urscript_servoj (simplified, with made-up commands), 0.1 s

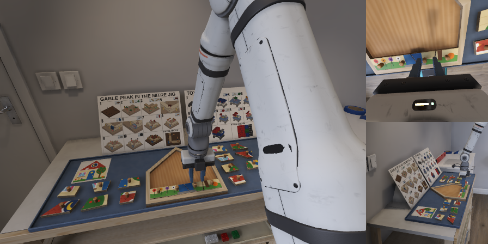R joints -5 33 126 -1 21 8, 476 35 63, 0 0 -100, -4 -100 0, 30. Torso joints 530. Camera 22 165 548, 87 -15 -47, -17 -98 -1
servoj([-0.0859, 0.5688, 2.1994, -0.0111, 0.3710, 0.1332])
rq_move(186)
set_torso([0.530])

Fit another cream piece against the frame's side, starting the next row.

servoj([-0.0056, 0.5804, 2.1181, -0.0100, 0.4415, 0.2609])
